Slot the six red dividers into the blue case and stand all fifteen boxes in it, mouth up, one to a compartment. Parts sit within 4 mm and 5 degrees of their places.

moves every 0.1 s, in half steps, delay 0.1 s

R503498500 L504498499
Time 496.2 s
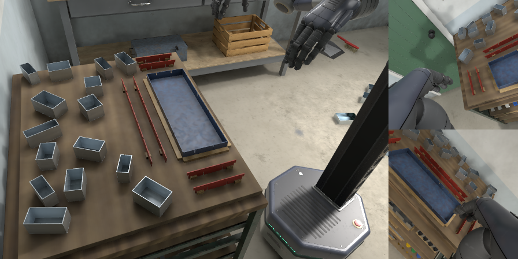C545 R541610503500600500418500443096t515488623i521606624m504606625r487607622l472604602e604614552 L571589403500600500582500557096t515512623i521394624m504394625r487393622l472396602e639564360

hold
Ri501500500r500489501l500498501
Ri502500500m501500500r500458494l502476507 L503500500
Rm502500500r502436467l506446496
Rm502500500r503448447l507438468
Ri501500500r502475456l504461454
Rr501496478l502488462
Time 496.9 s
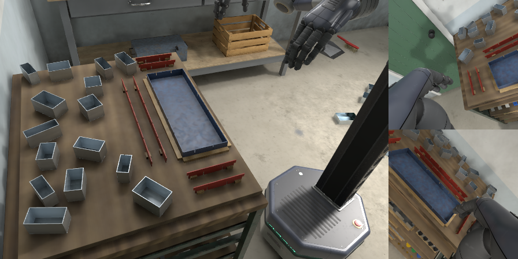C545 R541610503500600500418500443096t515488623i523606624m506606625r489543592l477551599e603614552 L571589403500600500582500557096t515512623i521394624m504394625r487393622l472396602e639564360

hold
R504498499t500501500i500499500m500499500r500501495l501500494
R507500487t500509501i500488501m500491500 L520512491510498498500
R511504466499500501500t500511501i500485501m500488500 L544534481525494497500
R515508450t500515501i500487500m500488500 L559548471532492495500
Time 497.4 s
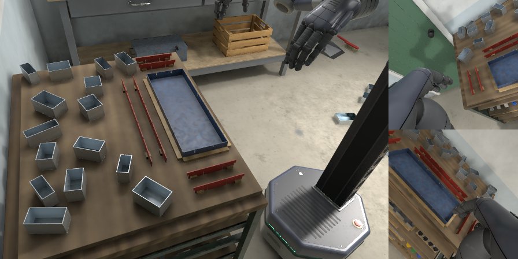C545 R541610502500600500418500443096t515490624i524602625m506604625r490540567l479539560e603614552 L572590403501600503582498557096t515512623i521394624m504394625r487393622l472396602e640565358

R516508443500500503500t500513500i500489500m500488500 L565552468535494495500e559544429
R516510443499500504500t500513500i500488500m500488500 L566552472535496495500e573540429
R516514443t500514500i500487500m500488500 L568554477535496495500
R518518442497500503500t500513500i500488500m500488500 L565554480534498497500
R516520440t500511500i500488500m500488500e481508485 L563556478532500495500
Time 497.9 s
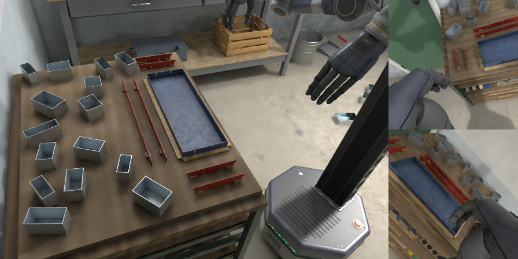C545 R544613488498600499418498443060t515509624i524582625m506586625r490540567l479539560e599616548 L587603397504595532578477558096t515512623i521394624m504394625r487393622l472396602e656580339

R518520439499500501500t500509500i500488500m500488500e479504485 L565558480531500497500
R518518439497500503500t500509500i500495500m500488500e477504480 L566558481530502498500
R516518440t500509500i500495500m500495500 L566558481527504498500
R516520440499500504500t500503500i500497500m500495500 L565560485525506497500
R516520440t500504500m500497500 L565560488524506496500e591584513
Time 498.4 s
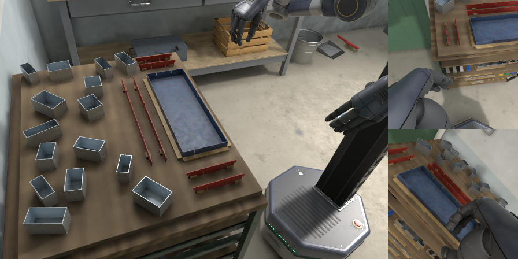C545 R549619470496600497418495443025t515526624i524567625m506567625r490540567l479539560e593618543 L606620392506579561578458547096t515512623i521394624m504394625r487393622l472396602e679606330

R516520440499500501500t500504499i500497499m500496499r500500499 L564560489521508496500e587576523
R516522440497500503500t501515496i499493498m500492497r500500497l500501498 L562562494520508497500e585574533
R518522442t500503499i500498499m500498499r500500499l500501500 L561562495518508496500
R516520443497500503500t501508498i499496499m500496499r500500498l500500498 L561560498516510496500
R515520442t499493502i501504501m500504502r500500501l500500501 L561562501511510494500
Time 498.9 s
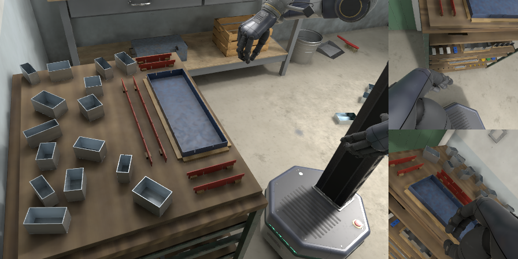C545 R553625453494600496418492443007t516538622i523559624m506560624r490540565l479540558e585620535 L624637390513564576579447531096t515512623i521394624m504394625r487393622l472396602e704628338

R515522442497500503500e471498461 L559564505510512493500
R515522442 L558562509506512491500
R516522443499500504500t500497501 L557562514501512490500e547518538
R516522443 L555562518498512490500e541510532
R516522440499500501500 L553562521496514487500
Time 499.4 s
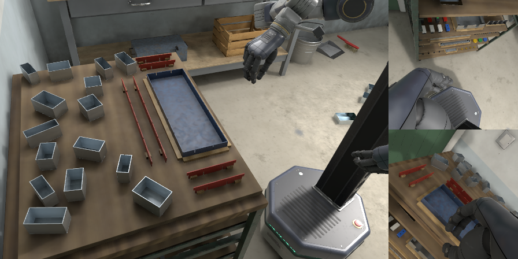C545 R556631436491599494418489444018t515531624i524563625m506564625r490540566l478539559e577620524 L640654392526556579577439518096t515512623i521394624m504394625r487393622l472396602e721640352

R515522442497500503500 L551562525491514486500
R516522443 L547560532486516486500
R516522443497500503500 L546558539480516486500
R515522442e484502448 L543556542474516486500
R515522442497500503500e487500448 L536552543470518488500
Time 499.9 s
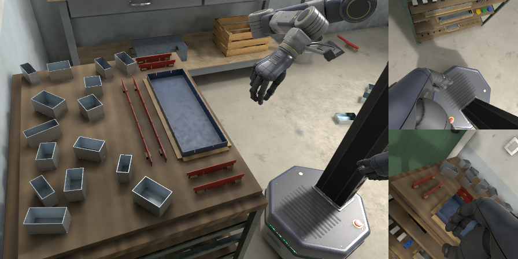C545 R560638420489599493418487444018t515530625i524563625m506564625r490540566l478539559e571622509 L654671399544559568571431514096t515512623i521394624m504394625r487393622l472396602e727640357

R516522443 L529546545469518492500
R516522443497500503500 L525540546469516492500
R515520445 L520534545467516493500
R512518450 L517530545467516496500
R512516456499498504500 L515530545467516499500e412526504
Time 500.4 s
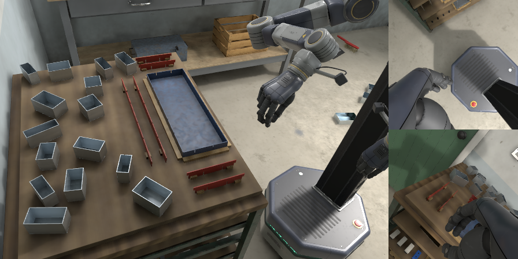C545 R563644405487599491419484444018t515530625i524563625m506564625r490540566l478539559e569623494 L663684409558569544567430522096t515512623i521394624m504394625r487393622l472396602e716642352

R512514462 L513528544467516499500e395522504
R508508474499500501500 L510518532475512500500e415516507
L504508516
R503498500
hold
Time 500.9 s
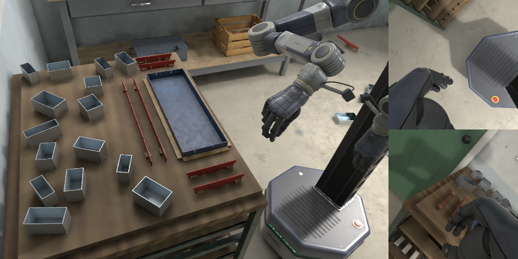C545 R566648394485598490419483444018t515530625i524563625m506564625r490540566l478539559e569624486 L666691418562577516570436531096t515512623i521394624m504394625r487393622l472396602e695647354

hold
L501498501500502500500
hold
L501500501
hold
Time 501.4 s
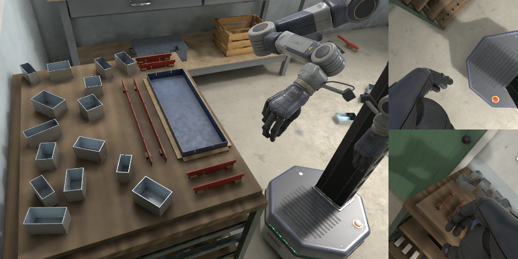C545 R566647394485598490419482444018t515530625i524563625m506564625r490540566l478539559e569624486 L666691418563576516571436531096t515512623i521394624m504394625r487393622l472396602e695647354

R503498503
hold
hold
B501500500
B506496497
B514491493
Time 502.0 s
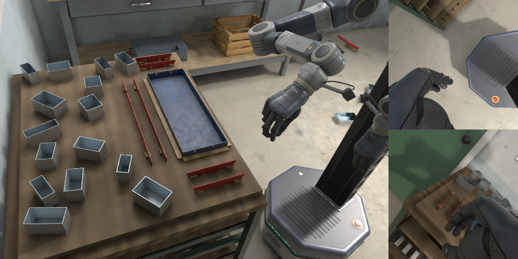C545 R566647395485598490419482444018t515530625i524563625m506564625r490540566l478539559e569624486 L666691418562577515571436531096t515512623i521394624m504394625r487393622l472396602e695647354

B523485488
B532479484
B540473480
B545470477
B549467475
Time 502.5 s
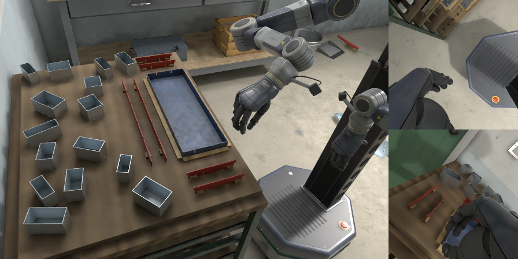C545 R542647401485598491416482449018t515530625i524563625m506564625r490540566l478539559e553624491 L643691419563577512572436526096t515512623i521394624m504394625r487393622l472396602e673647353

B552465473
B554464472
B553464472
B552465474
B548468476
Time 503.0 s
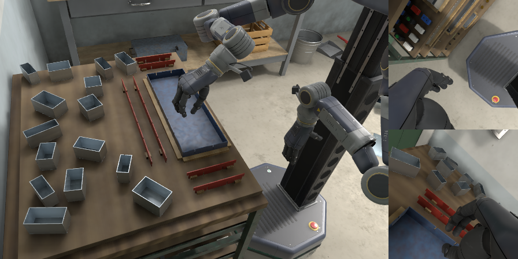C545 R502648417484598493411483458018t515530625i524563625m506564625r490540566l478539559e523624505 L604691424564576505575436519096t515512623i521394624m504394625r487393622l472396602e627647355

B543471478
B537476481
B530481485
B521486489
B511492494
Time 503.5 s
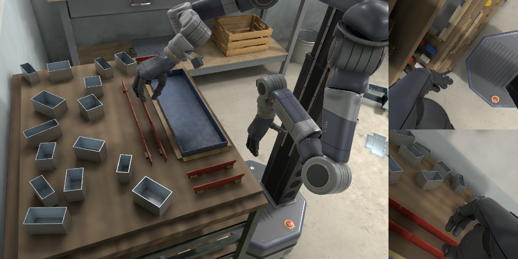C545 R474648431484598494408483465018t515530625i524563625m506564625r490540566l478539559e500624518 L577691430565576500576436513096t515512623i521394624m504394625r487393622l472396602e592647360

hold
hold
hold
hold
hold
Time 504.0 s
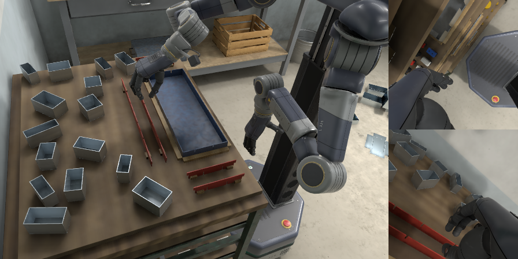C545 R473647432483598494408482465018t515530625i524563625m506564625r490540566l478539559e497624519 L576691430564577500576436513096t515512623i521394624m504394625r487393622l472396602e588647361

hold
R501498501
hold
hold
hold
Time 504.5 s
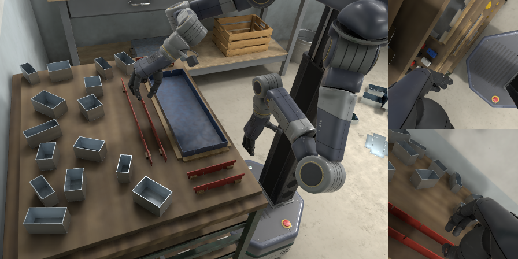C545 R472647432483598494408482465018t515530625i524563625m506564625r490540566l478539559e497624519 L575691430564576500576436513096t515512623i521394624m504394625r487393622l472396602e588647361

R501526499
R503554497
R504558499
R504550499e513520507
R504528499
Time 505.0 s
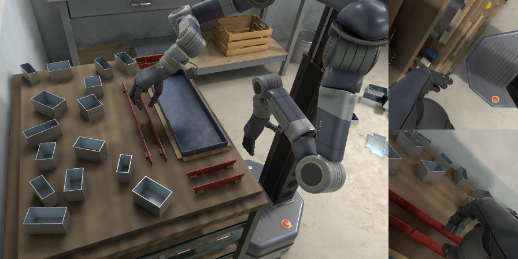C545 R472658431484598494408483465018t515530625i524563625m506564625r490540566l478539559e500629520 L575691430564576500576436513096t515512623i521394624m504394625r487393622l472396602e588647361

R503508500
hold
hold
R504504504499502499500t500505500i500497501m500496500
R507510504t500506500i500496501m500495500
R506518503t500506500i500495500m500495500
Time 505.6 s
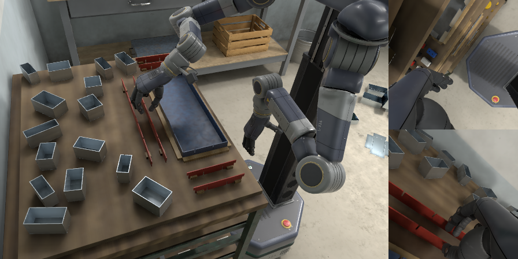C545 R473661431484598494408483466017t515531625i524563625m506563626r490540566l478539559e501630521 L575691430564576500576436513096t515512623i521394624m504394625r487393622l472396602e588648361

R504520501t500505500i500493500m500494500
R501516501t500505500i500493500m500495500
R501508501t500505500i500494500m500494500
R501502501t500505499i499495499m500495499
Rt500504498m500498498
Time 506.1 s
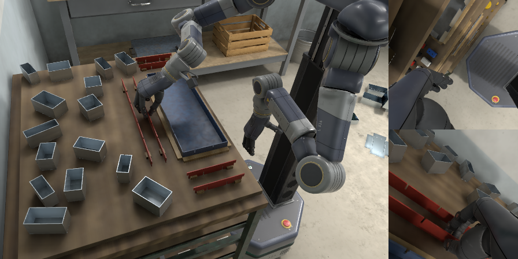C545 R473665431484599494407483466000t515539625i524554626m506554626r490540566l478539559e503633522 L575691430564576500576436513096t515512623i521394624m504394625r487393622l472396602e588648361

Rt501509496i498495497m500497497r500500498l501500498
R503494500t502513495i498494497m500496497r500500497
R503476500l501500497
R504458501r500500497e486480494
R520448508503500497500t501512496r500500497l500500498e483474492
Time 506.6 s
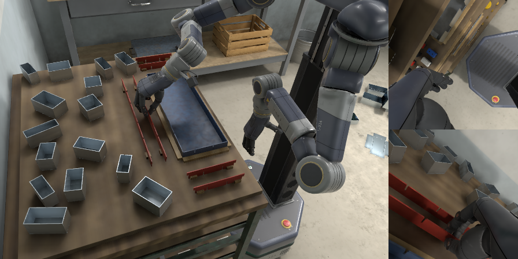C545 R473663431484599494408483466000t515540624i523553625m506553624r490540563l479540557e503632522 L575691430564576500576436513096t515512623i521394624m504394625r487393622l472396602e588648361

R538444515506500497500l500500498e484478490
R558458523507500496500m499495498r500500497l500500498e491488492
R572476529507500496500e497498494
R567492526506500494500r500501497l500501498e501506496
R553504521504500496500e504510496
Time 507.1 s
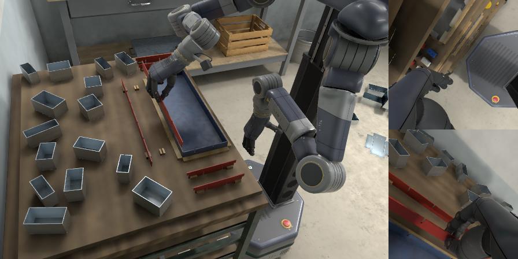C545 R485652436487599498407487465000t515541624i523553625m506554625r490540559l479540554e500628520 L575691430564576500576436513096t515512623i521394624m504394625r487393622l472396602e588647361

R530506512
Rr500501498l500501498
hold
R500500500501500499500
Rr499502499
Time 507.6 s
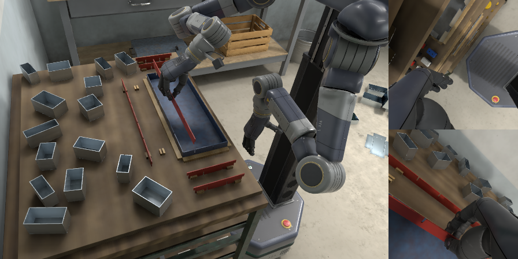C545 R492653439489599500407489465000t515541624i523553625m506553625r490541556l478541551e500630520 L575691430564576500576436513096t515512623i521394624m504394625r487393622l472396602e588648361

hold
hold
R504508501501502504500
R504518501501504507500
R504522501
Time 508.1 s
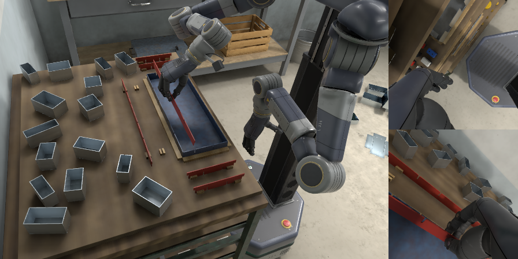C545 R492654439487599501407489466000t515541624i523553625m506553625r490543556l478541551e500630519 L575691430564576500576436513096t515512623i521394624m504394625r487393622l472396602e588648361

R503520500
R504514496
R506510491
R504510493499500499500
R503512497496500499500
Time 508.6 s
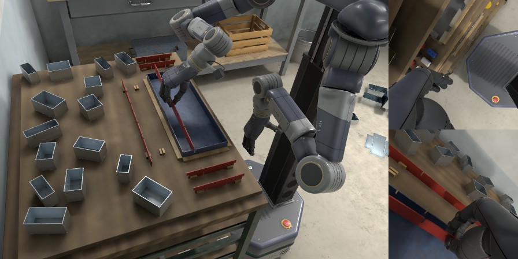C545 R493659438487599501406488467000t514541624i523553625m506553625r490543556l478541551e502632519 L575691430564576500576436513096t515512623i521394624m504394625r487393622l472396602e588648361

R503512503493500499500
R503512506
R504508504497500500500
R507502504499500499500
R509500506
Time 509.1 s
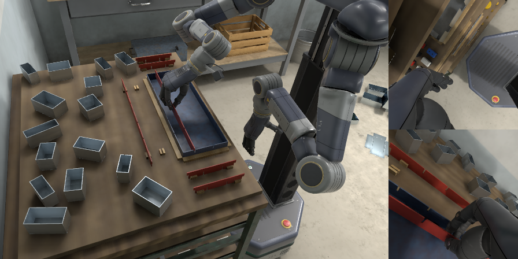C545 R493662438488599497406487467000t514541624i523553625m506553625r490543556l478541551e504634522 L575691430564576500576436513096t515512623i521394624m504394625r487393622l472396602e588648361

R509502506e499496504
R507504504
R504508501
R500508500
R496504499
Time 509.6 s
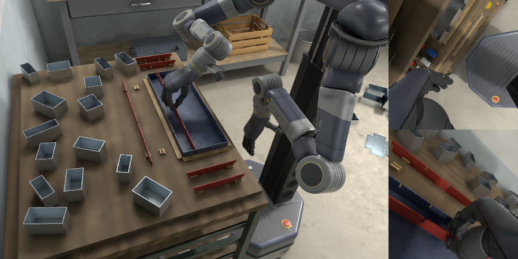C545 R494664439488599497406488467000t515541624i523553625m506554625r490543556l478541551e505634523 L575691430564576500576436513096t515512623i521394624m504394625r487393622l472396602e588647361

R496502499
R500502500
R501504501
R504504501
R504502501
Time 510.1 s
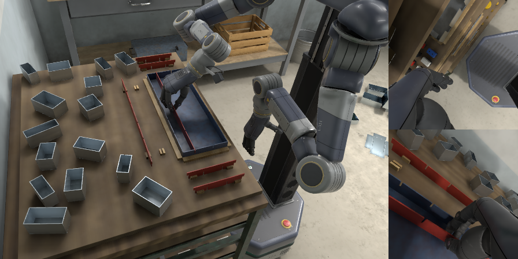C545 R494665439488599497406488467000t515541624i523553625m506554625r490543556l478541551e505635523 L575691430564576500576436513096t515512623i521394624m504394625r487393622l472396602e588647361

hold
hold
R501502501t500506498i500497499m500497499
Rt500499500i500499500m500499500
Rt500498500i500502500m500502500
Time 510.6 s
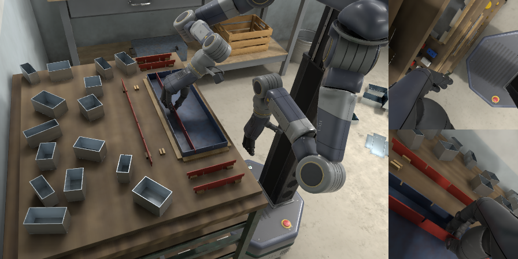C545 R494665439488599497406488467000t514540624i524553625m506554625r490543556l478541551e505635524 L575691430564576500576436513096t515512623i521394624m504394625r487393622l472396602e588647361

Rt500497500i500503500m500503500
Rt500497500i500504500m500504500
R501494501t500493500i500508500m500507500r500499502l500499501
R503476500t500493500i500507500m500506500r501496503l501497503
R499460499m500505500r500499505l501498505
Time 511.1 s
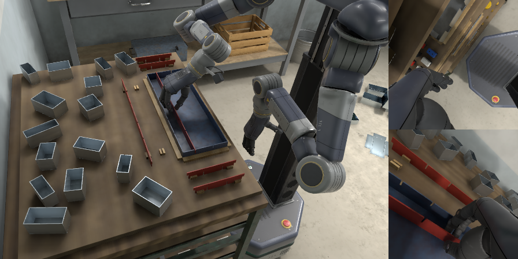C545 R494665439488599497406488467007t514536624i524558625m506558625r490543556l478541551e505635524 L575691430564576500576436513096t515512623i521394624m504394625r487393622l472396602e588647361

R476454490499498501500t501497500r500499504e480476489
R450458482499498504500i500501500r500501505e476470490
R430472474r500499505l500501503e480476492
R420486470497498503500e486480492
R418500470496498504500r500500502l500500502e489484494
